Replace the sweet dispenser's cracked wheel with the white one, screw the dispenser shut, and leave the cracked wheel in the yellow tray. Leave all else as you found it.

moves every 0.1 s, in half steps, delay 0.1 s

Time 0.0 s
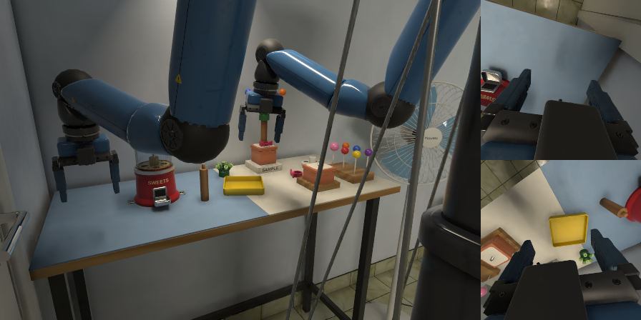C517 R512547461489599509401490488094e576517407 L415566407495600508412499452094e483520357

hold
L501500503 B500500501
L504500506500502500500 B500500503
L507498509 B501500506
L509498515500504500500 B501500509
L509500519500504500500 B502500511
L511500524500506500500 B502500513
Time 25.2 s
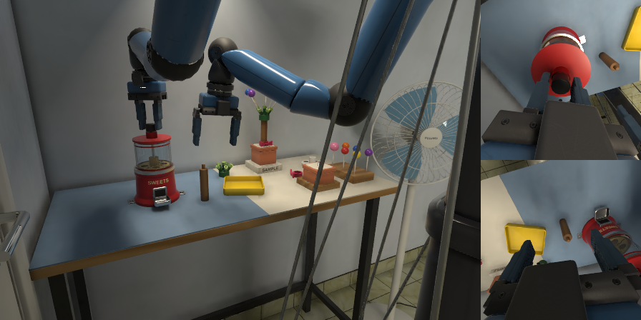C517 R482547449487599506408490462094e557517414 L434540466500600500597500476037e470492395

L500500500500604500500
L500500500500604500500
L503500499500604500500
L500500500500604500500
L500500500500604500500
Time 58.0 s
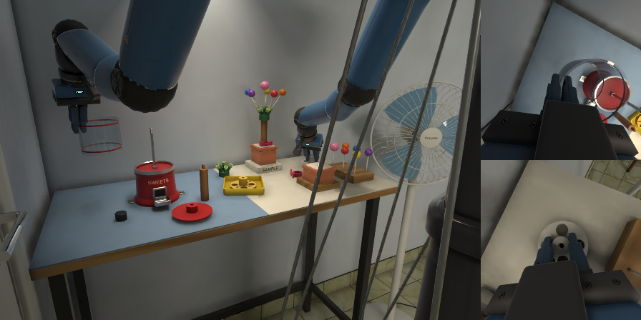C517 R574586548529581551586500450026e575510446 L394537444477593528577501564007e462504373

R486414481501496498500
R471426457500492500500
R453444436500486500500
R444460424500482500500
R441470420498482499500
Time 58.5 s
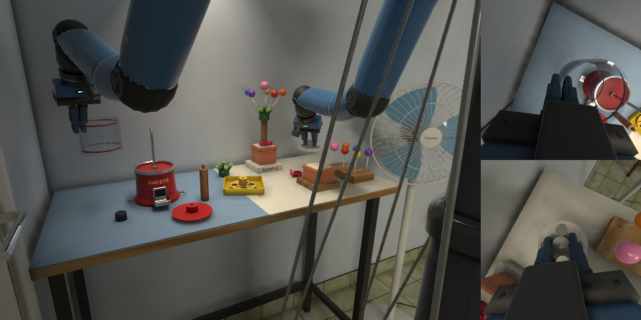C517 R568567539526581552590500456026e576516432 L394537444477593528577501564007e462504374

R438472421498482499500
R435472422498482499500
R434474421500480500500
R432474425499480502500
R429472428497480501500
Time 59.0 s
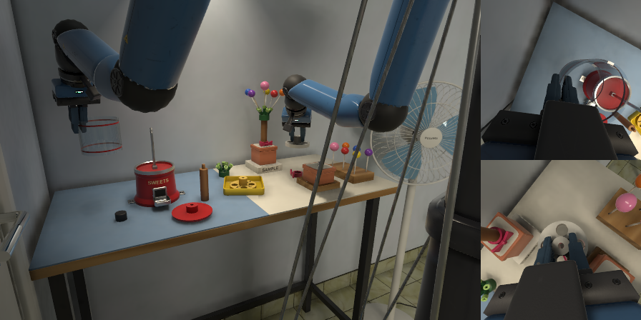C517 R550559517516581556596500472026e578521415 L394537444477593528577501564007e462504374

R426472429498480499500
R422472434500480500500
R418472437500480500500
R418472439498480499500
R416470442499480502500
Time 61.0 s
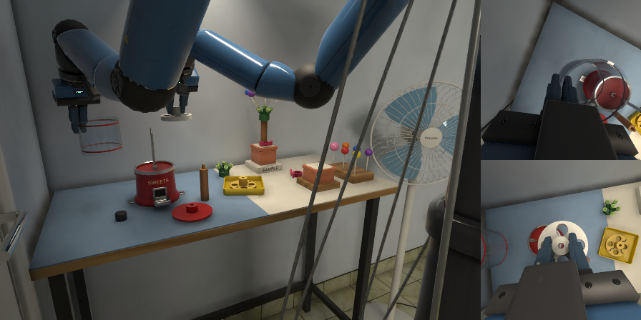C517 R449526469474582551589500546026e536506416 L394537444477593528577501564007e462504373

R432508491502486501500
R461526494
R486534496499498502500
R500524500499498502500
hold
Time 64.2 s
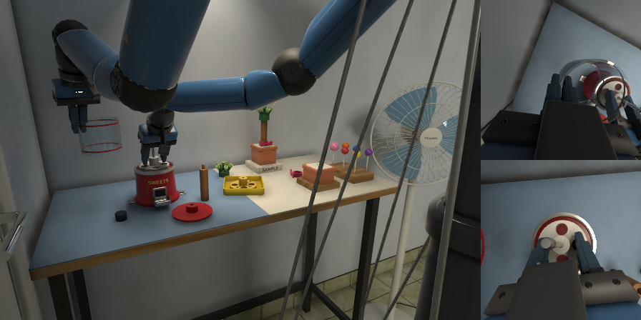C517 R434563466468581549584500554045e529501416 L394537444477593528577500564007e462504373

R527436463500500500510 L522462514500512500500
R529454462499494497500 L535442524500520500500
R530482465498488495500 L549430534500526500500
R533514468494480493500 L563436542501522498500
R537538470493474491500 L572454546501516498500
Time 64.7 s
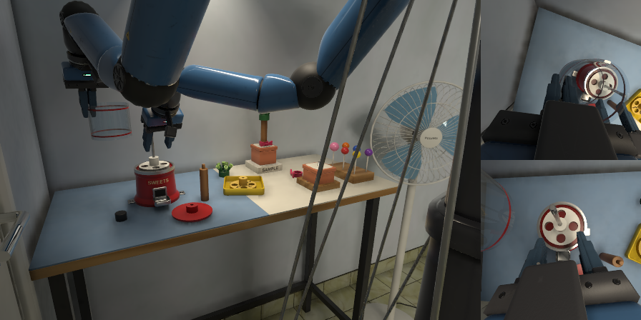C517 R441551457467582547581499558055e538508412 L401525450481593531586501552007e462502377

R541550470493470491500 L575490543500510500500
R542552468491468490500 L572524535
R540552467491468490500 L554558525
R541552465491470490500 L534582517
R541552465491470490500 L518594508
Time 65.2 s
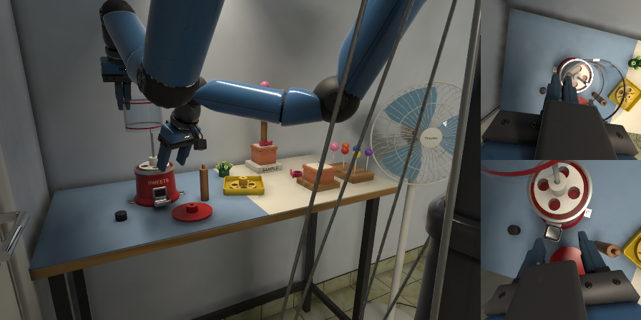C517 R452564448464588530561498579055e550515410 L420526460483593532589501545007e470504381

R540550467493468491500 L510590502
R539550469493470491500 L504568500
R539548471493472491500 L502546501
R529536478495478491500 L502522501
R520522485496486494500
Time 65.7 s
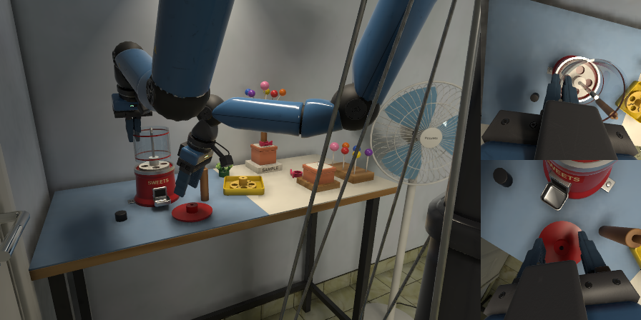C517 R463578439466593514535499593055e559518408 L423547462483593532589500545007e474508376

R510510491
R503502497498498499500
hold
hold
L500510500
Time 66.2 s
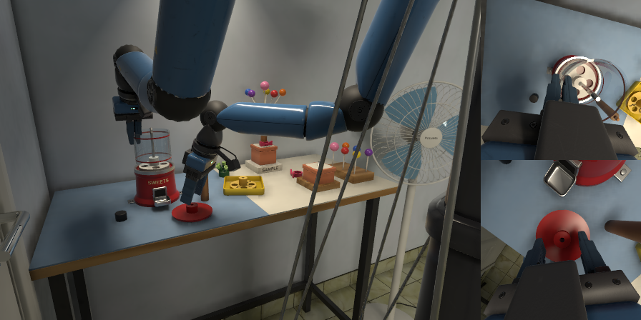C517 R465581437468594509529500596055e561519408 L423548462483593532589500545007e474508376

L500522500
L501526498
R500500500 L501524498
L501512498
hold
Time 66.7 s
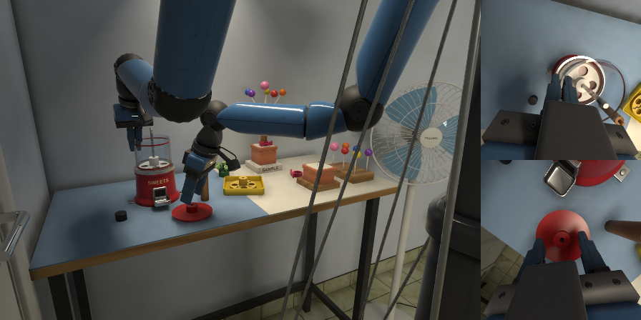C517 R465581437468594509529500596055e560519408 L423554462483593532589501545007e475508375

L500500500
hold
R500502500500500500494 L500500500498500499521
R500516500
R500530500
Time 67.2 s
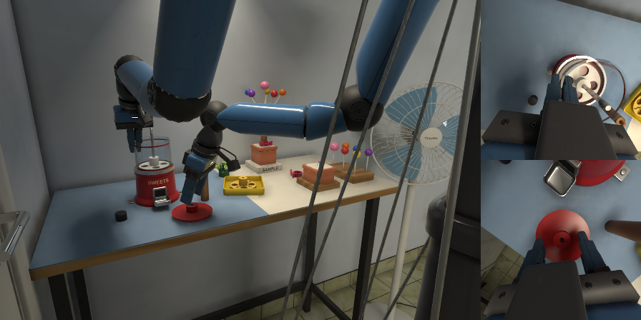C517 R465582437468594509529500596055e560519408 L423554462484594531589501545009e474508376

R500532500
R500528500
R500516500
hold
hold
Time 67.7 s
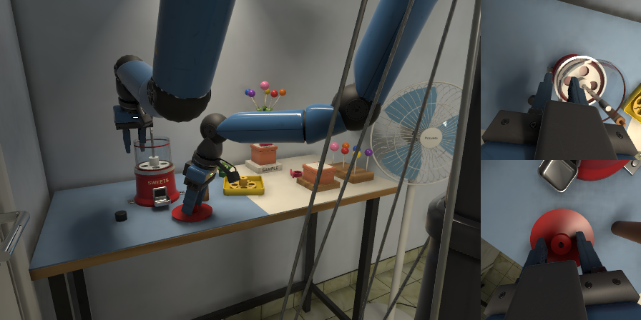C517 R465589437468594509529500596049e559518409 L423554462484594531589501545028e474508376

R500500500502500501471
hold
hold
hold
hold
hold
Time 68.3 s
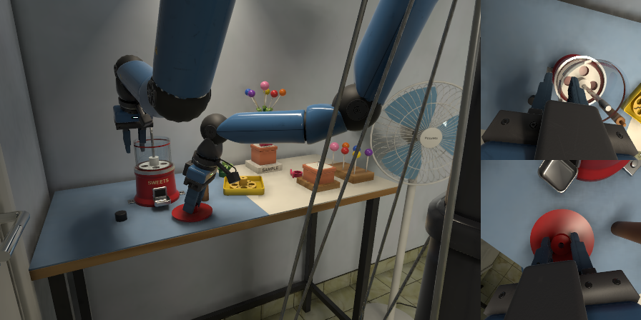C517 R465589437468594510529500596031e559518408 L423554462484594531589501545028e474508376

hold
hold
R501476498 L500478500
R500450500 L501454498
R499424502 L500436496
R498404504 L499428487502496501524
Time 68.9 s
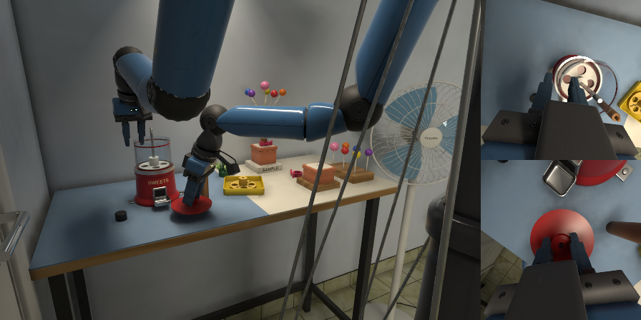C517 R465581437468594510529500596031e560519408 L423548461484594531589501545028e474508376

R492396508 L495444461502490501500
R485394511498502499500 L491470435498486499500
R477396518 L489486419490484493500
R469400526500504500500 L489494415481482488500
R459406535 L491504429477484483500
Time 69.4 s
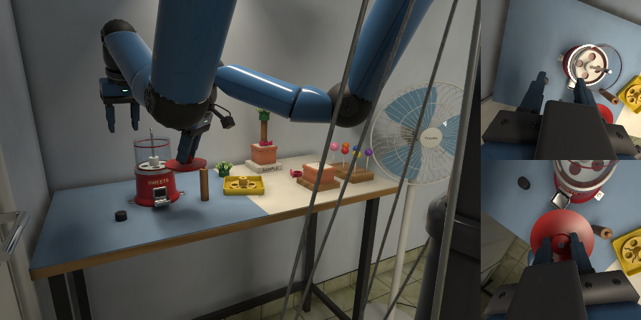C517 R462553441468594510530500595031e555517410 L421537446483595526584500555052e474510371

R453412543500504500500 L496518444476488481500
R447422551500506500500 L498544458477492482500
R441430557502508501500 L501572468480492485500
R434440559502508501500 L502590475485494489500
R433452560500506500500 L501598483490496493500
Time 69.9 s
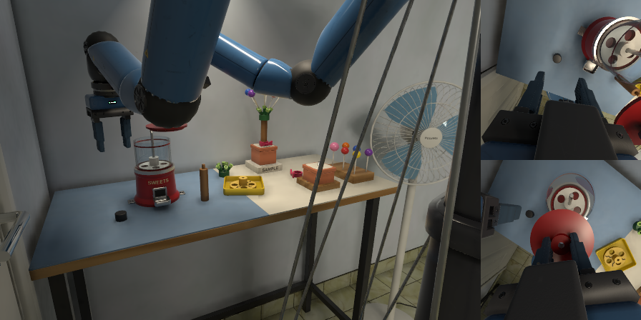C517 R447531454469594512536500593031e537506419 L420549433497600505578500563052e471510370

R440476553500506500500 L501600487493498495500
R451500542502506501500 L499600491
R471522527 L500596496498500499500
R489534511 L501590498
R499526502 L503568499
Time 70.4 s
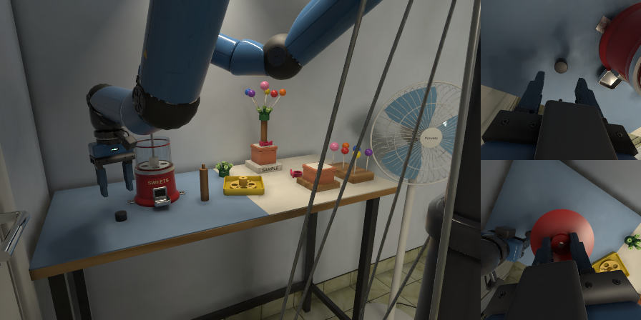C517 R434530466470594514540499592031e523493427 L420577431501600499577500564052e471510369

L503546499
L501522498
hold
L500498500
hold
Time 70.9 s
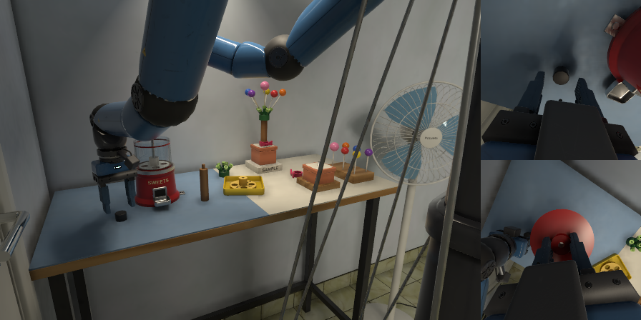C517 R434532466469594514540499592031e524493427 L420586430500600500577500564052e470509371

hold
R500510500
R501522498
R503528499
R503528499
R500526500499500502500
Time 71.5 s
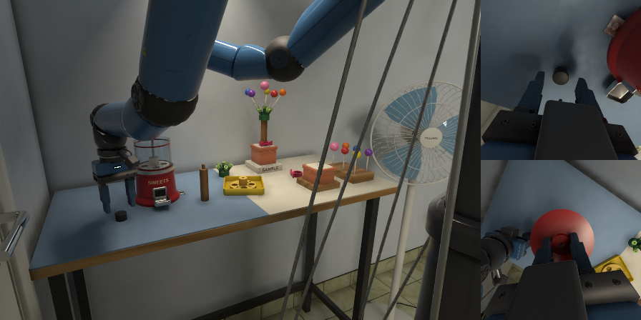C517 R434536466470594514540499592031e524494427 L420586430500600500577500564052e470509371

R500526500
R500526500
R501522498
R501512498
hold
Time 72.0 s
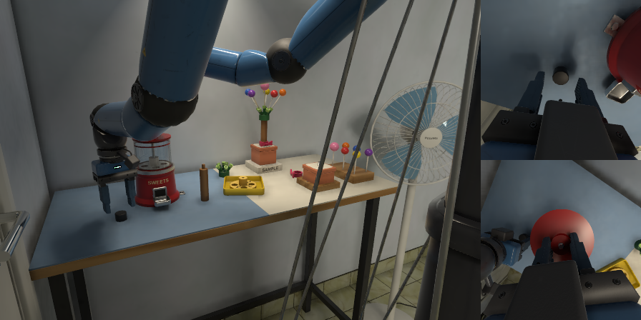C517 R434544466469594513540500592031e525495426 L420586430500600500577500564052e470509371

hold
R500500500500500500519 L500514500500500500494
L500528500
L500532500
L500528500
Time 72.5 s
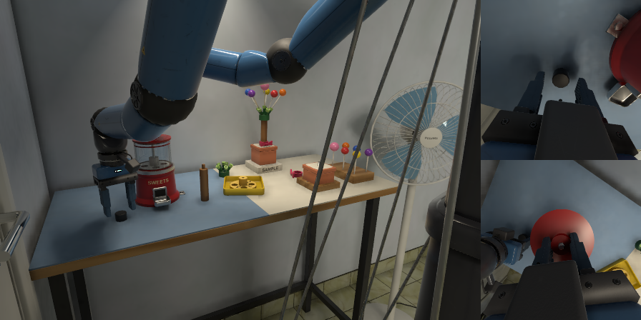C517 R434544466469594514540500592035e525495426 L420589430500600500577500564050e469508372

L501516498
hold
hold
L502498501500498500473
hold
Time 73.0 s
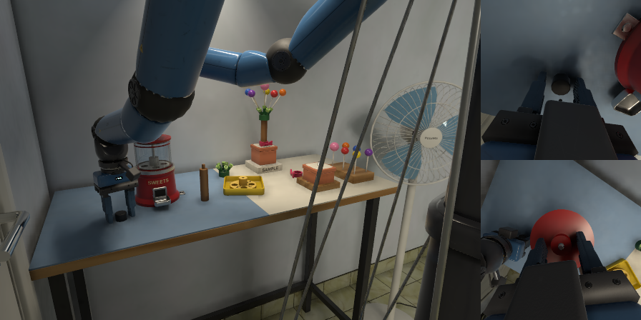C517 R434544466469594514540500592050e525495426 L420593430500600500577500564046e468508373

hold
hold
hold
hold
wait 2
R500476500 L500478500
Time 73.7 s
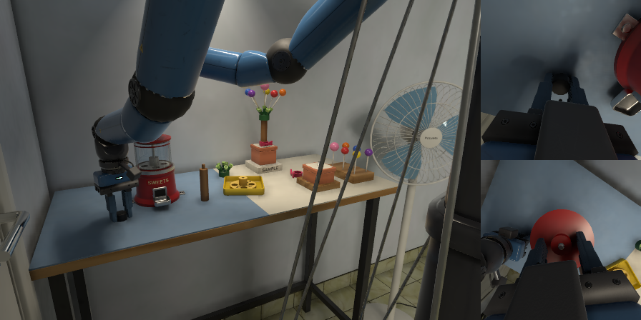C517 R434544466469594514540500592050e525495426 L420593430500600500576500565029e468507373

R503452499500500500540 L500454500
R508442497500500500540 L500430500
R518444493500500500540 L502412501502496501500
R543464481500500500540 L503402503503492499500
R570490469499500497528 L506400507503488499500
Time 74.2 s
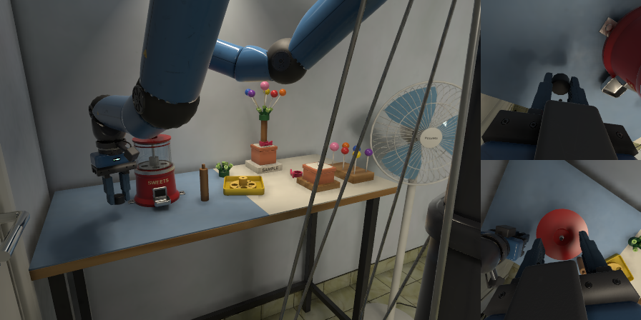C517 R436533465469594514540500592065e526495426 L420578431500600501576500566029e471510369

R588502462 L505398513507480499500
R598504459 L507398518509470499500
R599504457 L510404528513452499500
R593504460 L512412538520438498500
R572504468 L512434542524428499500
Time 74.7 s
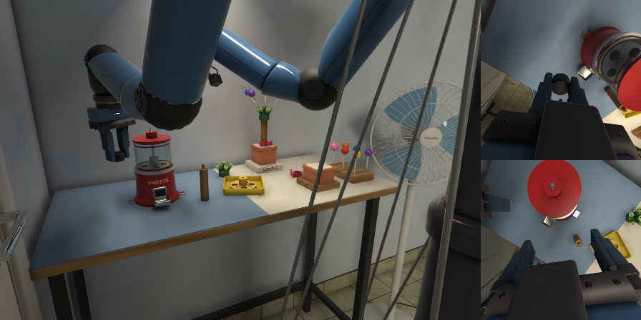C517 R459531455469594513540500592093e544510419 L422550435499600509556493583029e472510370

R549504477 L513456547525420498500
R524502489 L514470548521416496500
L513476547515414496500
L513478545508412492500
L516478544505412489500
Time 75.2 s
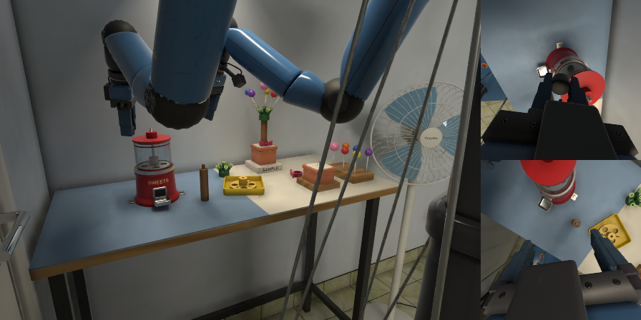C517 R471532450470594513540500592093e553515414 L426538448487596523483475595029e475510372

L518478540500414485500
L519478537497414481500
L521478537494414478500
R500500500 L521482537492418477500
L519490532492426479500
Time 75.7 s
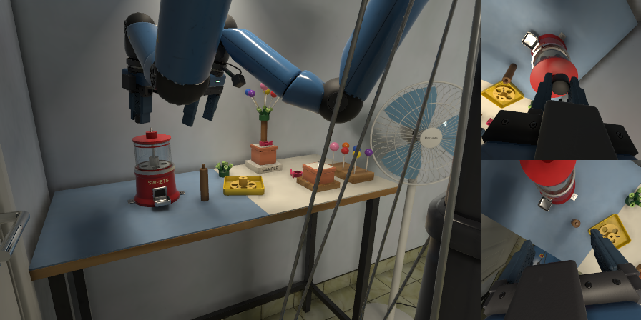C517 R471532450470594513540500592093e553515415 L431532459488599510415484550029e473501387

L519502528493436482500
L512518518495458487500
L505528509499478493500
L501520503
hold
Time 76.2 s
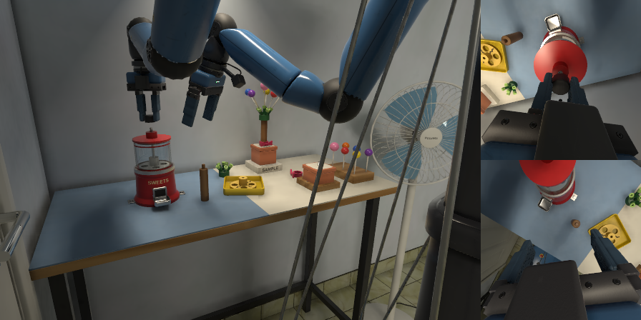C517 R471532450470594513540500592093e553515415 L434535466500600500400500503029e470491395

L501500498500500500500
hold
hold
L500508500
L500516500
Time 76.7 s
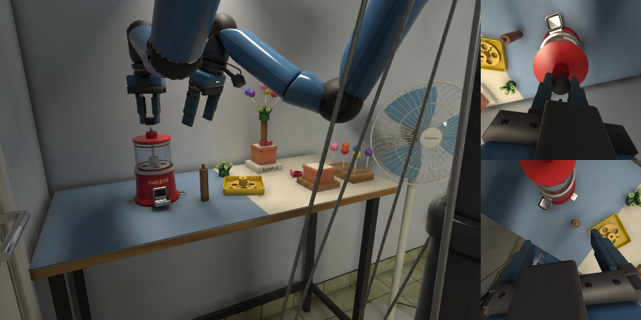C517 R471532450470594513540500592093e553515415 L434536466500600501400500502029e470492395

L501518498
L500514500
L500508500
L500502500
hold
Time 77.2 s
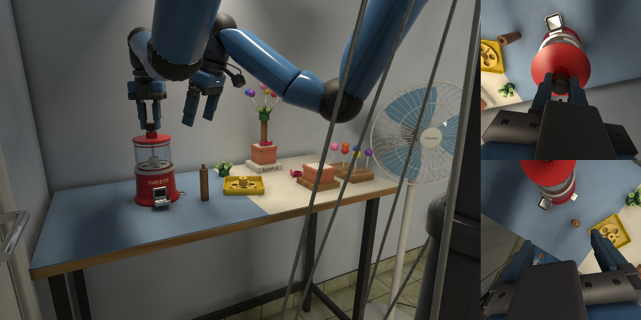C517 R471532450470594513540500592093e553515415 L435540466500600500400500503029e470492395

hold
L500500500500544500500
L500500500499588502500
L500500500500602500500
L500500500500604500500
L500500500500606500500
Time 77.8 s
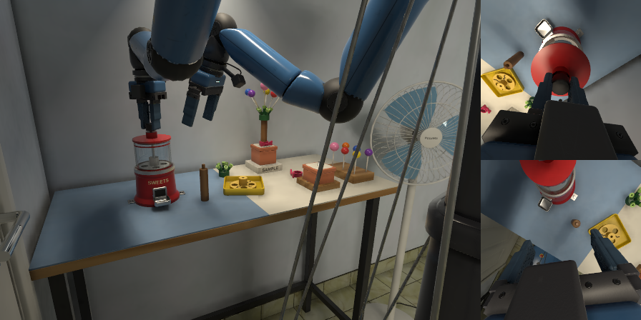C517 R471532450470594513540500592093e553515415 L434540466500600500415500553029e470492395

L500500500500604500500
L500500500500604500500
L500500500500604500500
L500500500500604500500
L500500500500604500500
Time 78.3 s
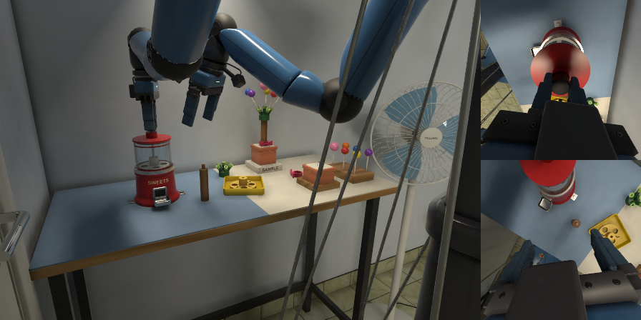C517 R471532450470594513540500592093e553515415 L434540466500600500499500600029e470492395

L500500500500606500500
L500500500500606500500
L500500500500604500500
L500500500500604500500
L500500500500604500500
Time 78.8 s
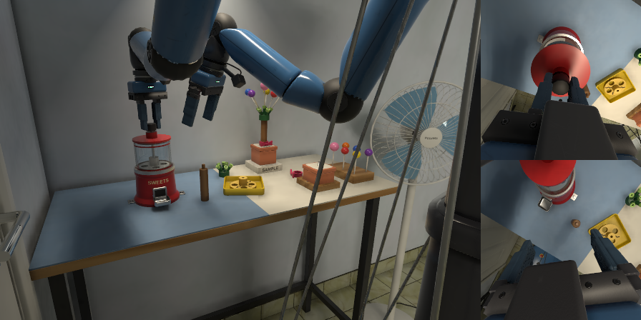C517 R471532450470594513540500592093e553515415 L434540466500600500584500554029e470492395

L500500500500604500500
L500500500500604500500
L500500500500604500500
L500500500500604500500
L500500500500604500500
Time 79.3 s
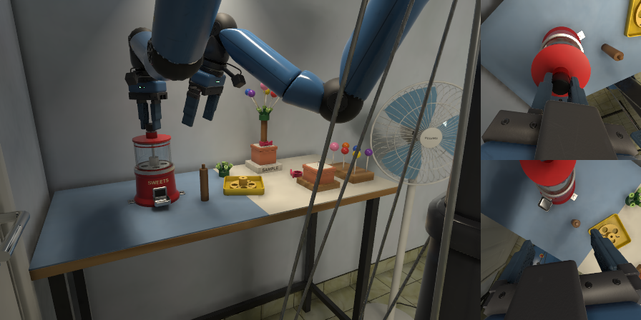C517 R471532450470594513540500592093e553515415 L435540466500600500591500458029e470492395

L500500500500604500500
L500500500500606500500
L500500500500606500500
L500500500500604500500
L500500500500604500500
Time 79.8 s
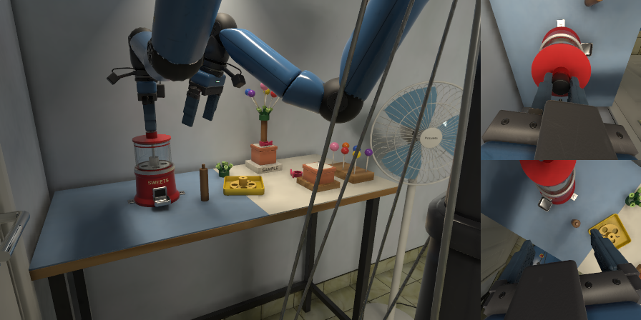C517 R471532450470594513540500592093e553515415 L435540466500600500512500401029e470492395

L500500500500598500510
L500500500500568500508
hold
L500500500500468500500
L500500500500418500500
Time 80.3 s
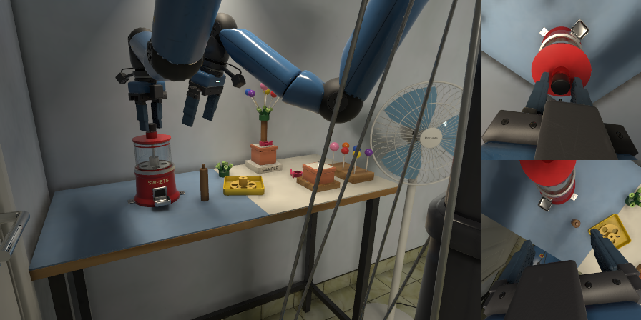C517 R471532450470594513540500592093e553515415 L435540466500600500445500416039e470492395

L500498500500398500500
L501498498500396500500
L501498498500396500500
L500500500500396500500
L500500500500396500500
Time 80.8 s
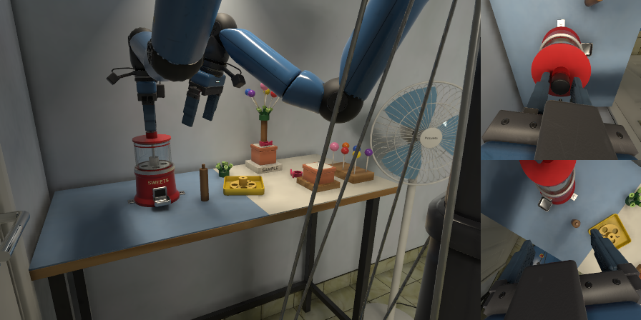C517 R471532450470594513540500592093e553515415 L435540466500600500532500405037e470492395

L500498500500396500500
L500498500500396500500
L500498500500396500500
L501500498500396500500
L501500498500396500500
